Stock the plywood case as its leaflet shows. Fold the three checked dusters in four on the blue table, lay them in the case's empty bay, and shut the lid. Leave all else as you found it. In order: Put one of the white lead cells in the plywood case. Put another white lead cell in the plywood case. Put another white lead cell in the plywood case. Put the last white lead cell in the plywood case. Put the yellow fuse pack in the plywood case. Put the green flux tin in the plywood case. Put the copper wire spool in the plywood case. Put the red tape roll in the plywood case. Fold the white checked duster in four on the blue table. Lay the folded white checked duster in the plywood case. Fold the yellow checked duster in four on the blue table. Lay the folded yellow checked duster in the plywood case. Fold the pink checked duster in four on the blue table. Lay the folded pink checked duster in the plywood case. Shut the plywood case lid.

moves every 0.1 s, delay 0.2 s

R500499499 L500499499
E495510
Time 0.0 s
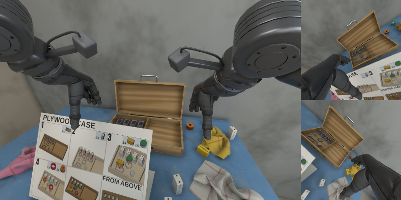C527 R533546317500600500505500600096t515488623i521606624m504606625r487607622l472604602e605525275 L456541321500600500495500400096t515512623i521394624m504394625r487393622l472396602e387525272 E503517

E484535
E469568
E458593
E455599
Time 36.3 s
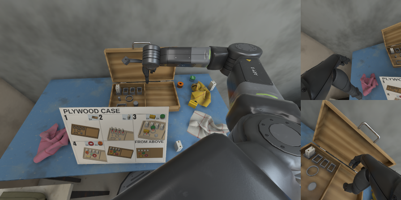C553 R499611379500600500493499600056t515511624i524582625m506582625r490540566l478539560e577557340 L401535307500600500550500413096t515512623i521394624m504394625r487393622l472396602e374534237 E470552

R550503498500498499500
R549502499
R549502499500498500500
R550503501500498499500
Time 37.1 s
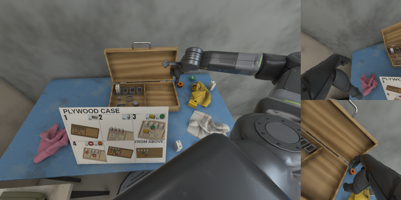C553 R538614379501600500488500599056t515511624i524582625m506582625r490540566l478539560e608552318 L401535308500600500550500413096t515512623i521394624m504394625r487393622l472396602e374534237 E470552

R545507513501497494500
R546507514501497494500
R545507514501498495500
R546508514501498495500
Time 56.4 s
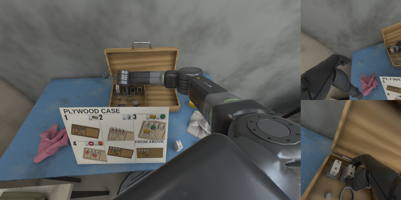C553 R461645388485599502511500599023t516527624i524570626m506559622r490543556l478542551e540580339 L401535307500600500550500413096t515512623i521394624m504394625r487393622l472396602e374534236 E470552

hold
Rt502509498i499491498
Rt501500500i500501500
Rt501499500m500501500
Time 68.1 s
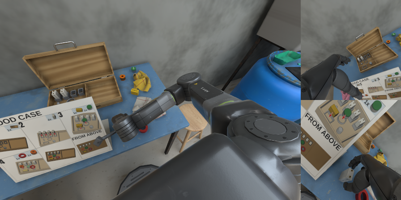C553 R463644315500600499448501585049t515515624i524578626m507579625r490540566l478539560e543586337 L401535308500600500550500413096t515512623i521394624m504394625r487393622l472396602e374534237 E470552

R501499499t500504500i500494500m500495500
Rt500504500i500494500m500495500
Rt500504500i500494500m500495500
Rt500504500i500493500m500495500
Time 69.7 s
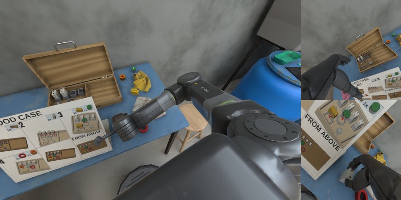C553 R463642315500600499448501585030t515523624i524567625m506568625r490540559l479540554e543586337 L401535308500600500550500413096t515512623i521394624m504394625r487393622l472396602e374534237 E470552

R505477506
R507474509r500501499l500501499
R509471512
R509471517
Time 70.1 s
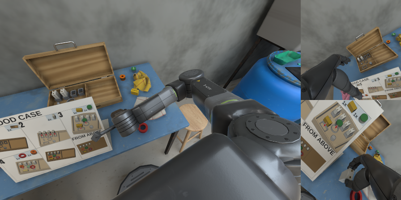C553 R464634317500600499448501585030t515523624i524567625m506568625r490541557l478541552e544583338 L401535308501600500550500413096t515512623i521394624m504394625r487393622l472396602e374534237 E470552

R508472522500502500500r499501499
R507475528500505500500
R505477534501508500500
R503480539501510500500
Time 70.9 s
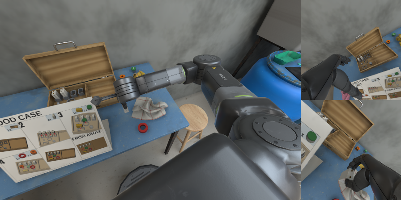C553 R468616340500600499462501592030t515523624i524567625m506568625r489542556l478542551e553570343 L401535308500600500550500413096t515512623i521394624m504394625r487393622l472396602e374534237 E470552

R487484543500512500500
R483485542500513500500
R481485541501513500500
R485488532501510500500
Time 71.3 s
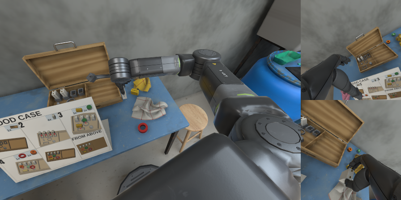C553 R464610358500600499478501597030t515523624i524567625m506568625r489542556l478542551e550565344 L401535307500600500550500413096t515512623i521394624m504394625r487393622l472396602e374534237 E470552

R492493517
hold
hold
hold
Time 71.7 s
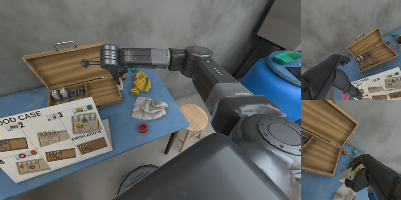C553 R459607369500600499489501599030t515523624i524567625m506568625r489542556l478542551e542562345 L401535307501600500550499413096t515512623i521394624m504394625r487393622l472396602e375534236 E470552

hold
Rt501520495m500492498r500501500 B506503505
B517510515
B530517526
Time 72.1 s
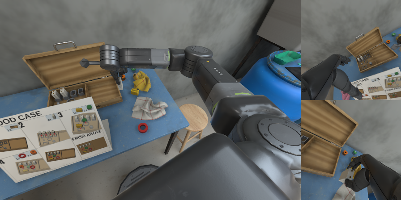C553 R459606369500600500489500599030t514523624i524567625m506568625r489542556l478542551e542562345 L401535307500600500550500413096t515512623i521394624m504394625r487393622l472396602e374534237 E470552

B541523535
B549528540
B554532545
B554532546
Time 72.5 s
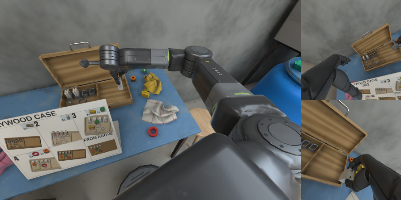C553 R458606369500600500489500599030t514523624i524567625m506568625r490543556l478542551e544563343 L400535308500600500550500413096t515512623i521394624m504394625r487393622l472396602e375534237 E470552

B552531545
B546527539
B537521532
B526514522
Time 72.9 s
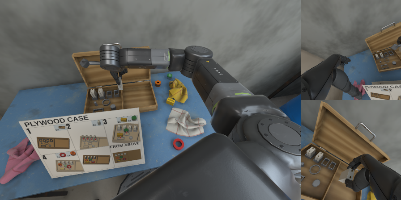C553 R460607368500600500489500599030t514523624i524567625m506568625r490543556l478542551e547562342 L401536307501600500550499413096t515512623i521394624m504394625r487393622l472396602e378534236 E470552

B514508512
hold
hold
hold
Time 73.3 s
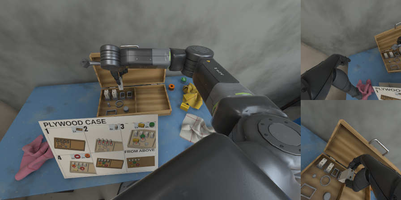C553 R461607368500600500489500599030t514523624i524567625m506568625r490543556l478542551e545562344 L402535307501600500550499413096t515512623i521394624m504394625r487393622l472396602e376534236 E470552

hold
hold
hold
hold
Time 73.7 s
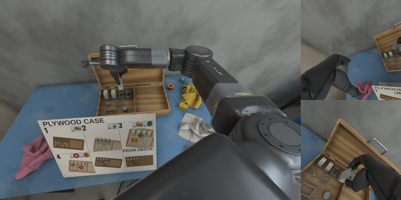C553 R459606369500600500489500599030t514523624i524567625m506568625r490543556l478542551e541562345 L401535307500600500550500413096t515512623i521394624m504394625r487393622l472396602e374534237 E470552

hold
hold
hold
hold
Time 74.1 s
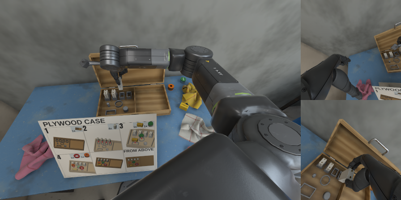C553 R459607369500600500489500599030t514523624i524567625m506568625r490543556l478542551e542562345 L401535307500600500550500413096t515512623i521394624m504394625r487393622l472396602e374534236 E470552

hold
hold
Rt503520495m500491497
hold
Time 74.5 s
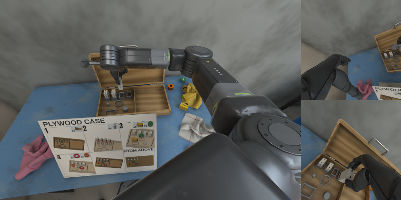C553 R459607369500600500489500599030t514523624i524567625m506568625r490543556l478542551e542562345 L401535307500600500550500413096t515512623i521394624m504394625r487393622l472396602e374534236 E470552

hold
R498508505500501500500
R493523513501502500500
R489535519501503499500
R489536519501504499500
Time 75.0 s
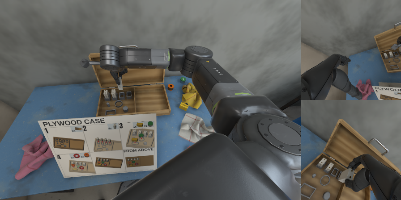C553 R459607369500600500489500599030t514523624i524567625m506568625r490543556l478542551e542563345 L401535307500600500550500413096t515512623i521394624m504394625r487393622l472396602e374534237 E470552

R491532515501503500500
R494529511
R497524507501501501500
R499520504
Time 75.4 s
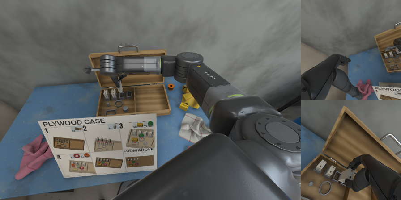C553 R455621376501600500494500600030t514523624i524567625m506568625r490543556l478542551e536568343 L401535307500600500550499413096t515512623i521394624m504394625r487393622l472396602e375534236 E470552

R500516501
R500513500
R501509500
hold
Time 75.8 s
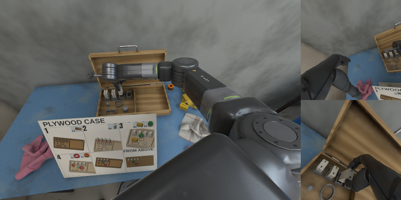C553 R454630379501600501494499600030t514523624i524567625m506568625r490543556l478542551e533572341 L401535307500600500550500413096t515512623i521394624m504394625r487393622l472396602e374534236 E470552

hold
hold
hold
R502499500
R502500500
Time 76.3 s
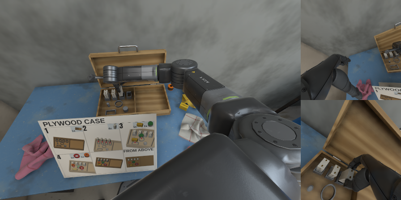C553 R454633379501600501494499600030t514523624i524567625m506568625r490543556l478542551e533573341 L401535307500600500550500413096t515512623i521394624m504394625r487393622l472396602e374534236 E470552

R502502500
R502502499
R501502499
R501502499
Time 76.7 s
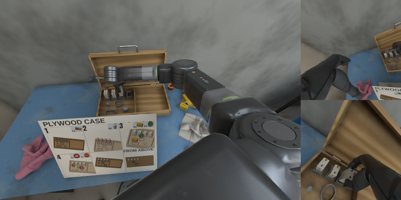C553 R454634379501600501494499600030t514523624i524567625m506568625r490543556l478542551e533573341 L401535307500600500550500413096t515512623i521394624m504394625r487393622l472396602e374534236 E470552

R501503499
R501503499
hold
hold
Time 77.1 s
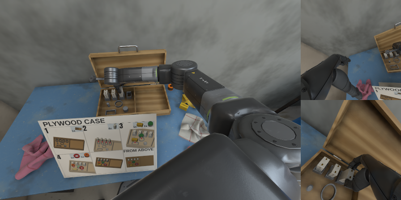C553 R454635379501600501494499600030t514523624i524567625m506568625r490543556l478542551e533574341 L401535307500600500550500413096t515512623i521394624m504394625r487393622l472396602e374534237 E470552

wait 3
R501502500
R501505500
R501507499
R501507499
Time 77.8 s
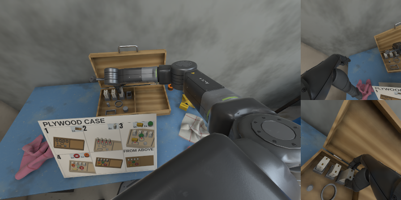C553 R454636379500600501494499600030t514523624i524567625m506568625r490543556l478542551e533575340 L401535307500600500550500413096t515512623i521394624m504394625r487393622l472396602e374534237 E470552

R501507499
R501506500
R500503500
hold
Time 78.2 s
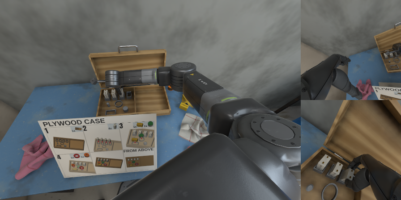C553 R454640379501600501494499600030t514523624i524567625m506568625r490543556l478542551e533576340 L401535307500600500550500413096t515512623i521394624m504394625r487393622l472396602e374534237 E470552

hold
R501498499
hold
Rt502510498i499494499m500495498
Rt500501500i500499500m500499500
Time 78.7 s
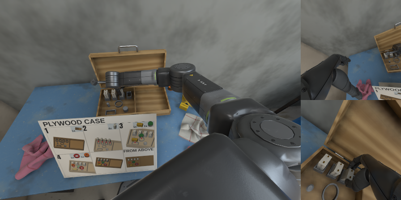C553 R454641379501600501494499600030t514523624i524567625m506568625r490543556l478542551e532577340 L401535307500600500550500413096t515512623i521394624m504394625r487393622l472396602e374534237 E470552

Rt500499500i500501500m500501500
Rt500499500i500502500m500502500
Rt500499500i500502500m500502500
Rt500498500i500502500m500503500
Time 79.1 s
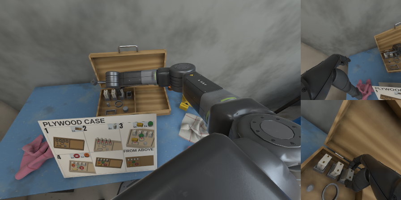C553 R454641379501600501494499600033t514521624i524569626m506569625r490543556l478542551e532576340 L401535307500600500550500413096t515512623i521394624m504394625r487393622l472396602e374534236 E470552

Rt500494500i500508500m500507500r500498503l501498502
Rt500495500r500497504l500499503
Rt500497500r500498507l501498505
Rl500499504
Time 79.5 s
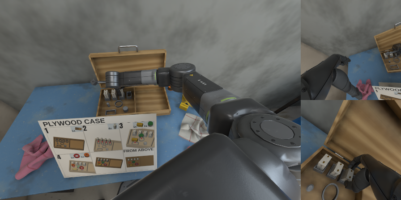C553 R454640379501600501494499600043t514517624i524575626m506575625r490542558l478541552e532576340 L401535307500600500550500413096t515512623i521394624m504394625r487393622l472396602e374534237 E470552

Rt501500500m500501500r500500504l500500503
Rl500500502
Rr500500502
Rl501500501
Rl501500501
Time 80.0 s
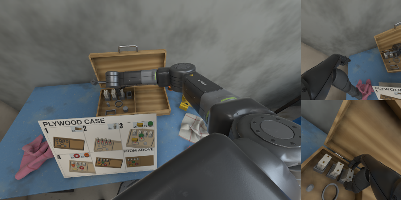C553 R454641379501600501494499600047t515515624i524578626m506578625r490540565l478540558e532576340 L401535307500600500550500413096t515512623i521394624m504394625r487393622l472396602e374534237 E470552

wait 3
R501493499
R501486499
R502480498
R505479497
R509478493500499500500
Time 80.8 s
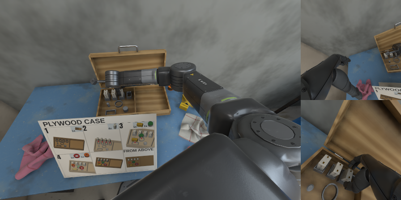C553 R454638379500600501494499600047t515515624i524578626m506578625r490540566l479539559e533575340 L401535307500600500550500413096t515512623i521394624m504394625r487393622l472396602e374534237 E470552

R513475490500498500500
R517472486499497500500e522492505
R521470484499497500500
R524469482499497500500
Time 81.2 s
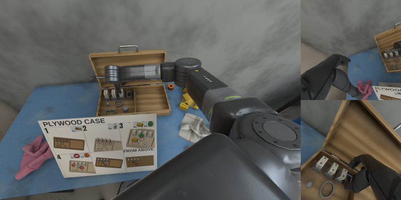C553 R457630376500600502493498600047t515515624i524578626m506578625r490540566l479539559e537572342 L401535307501600500550500413096t515512623i521394624m504394625r487393622l472396602e375534237 E470552

R524469482499497500500
R516480488
hold
hold
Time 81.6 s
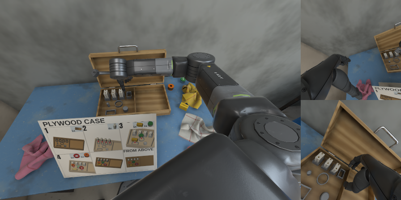C553 R465618370500600501489499599047t515515624i524578626m506578625r490540566l479539559e548567344 L401535307501600500550500413096t515512623i521394624m504394625r487393622l472396602e374534237 E470552

hold
R500499499
hold
hold
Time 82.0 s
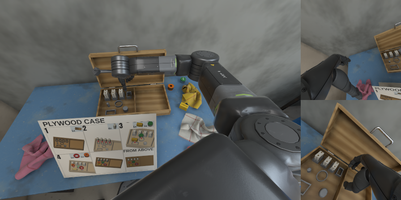C553 R467616369500600500488500599047t515515624i524578626m506578625r490540566l479539559e549566344 L401535307500600500550500413096t515512623i521394624m504394625r487393622l472396602e374534237 E470552

hold
R506482497502498500500
R511466495503497501500
R514455494505496501500
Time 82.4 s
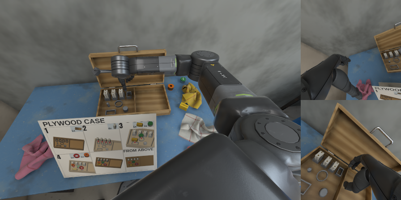C553 R467616369500600500488500599047t515515624i524578626m506578625r490540566l479539559e549566344 L401535307500600500550500413096t515512623i521394624m504394625r487393622l472396602e374534237 E470552

R514456492505496501500
R514456493505496501500
R514456493505496501500
R514457493504496501500
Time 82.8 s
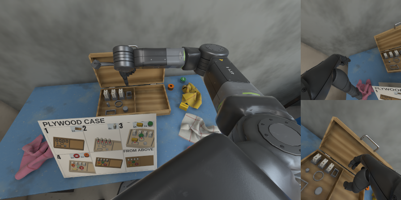C553 R471601367499600506484494598047t515515624i524578626m506578625r490540566l479539559e555560345 L401535307500600500550500413096t515512623i521394624m504394625r487393622l472396602e374534237 E470552

R514456493505496501500
R514456493505496501500
R513459493504496500500
R509473496502498500500
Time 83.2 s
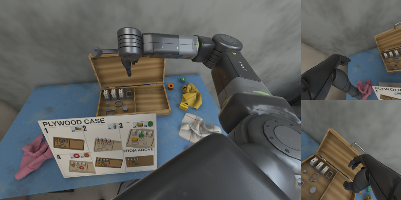C553 R476584365497599512479487597047t515515624i524578626m506578625r490540566l479539559e561552345 L401535307500600500550500413096t515512623i521394624m504394625r487393622l472396602e374534237 E470552

R504488498501499500500
hold
hold
hold
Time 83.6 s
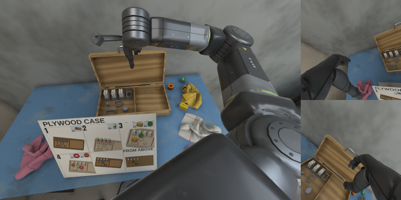C553 R479573363496599516475483595047t515515624i524578626m506578625r490540566l479539559e564547344 L401535308500600500550500413096t515512623i521394624m504394625r487393622l472396602e374534237 E470552

hold
hold
R500499498
hold
hold
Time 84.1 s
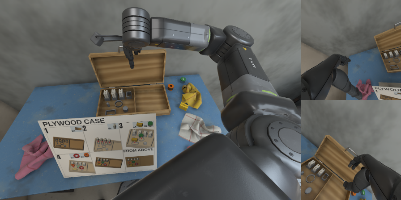C553 R480573363496599516475483595047t515515624i524578626m506578625r490540566l479539559e564547344 L401535307500600500550500413096t515512623i521394624m504394625r487393622l472396602e374534237 E470552

hold
B497500500
B489500500
B476500500
B463500500
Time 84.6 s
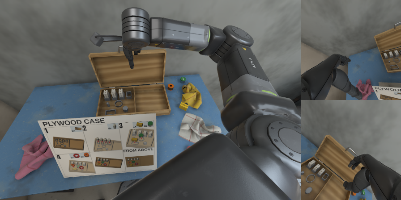C553 R479574363496599516475483595047t515515624i524578626m506578625r490540566l479539559e564547344 L401535307501600500550499413096t515512623i521394624m504394625r487393622l472396602e374534236 E470552

B451500500
B443500500
B437500501
B435500501
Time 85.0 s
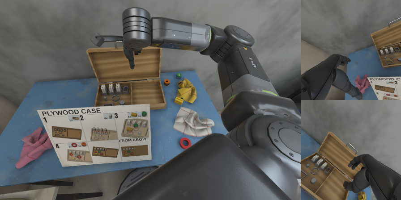C553 R480573362496599516475483595047t515515624i524578626m506578625r490540566l479539559e564547345 L402535306500600500550499413096t515512623i521394624m504394625r487393622l472396602e373534238 E470552

B435500501
B438500500
B445500500
B453500500
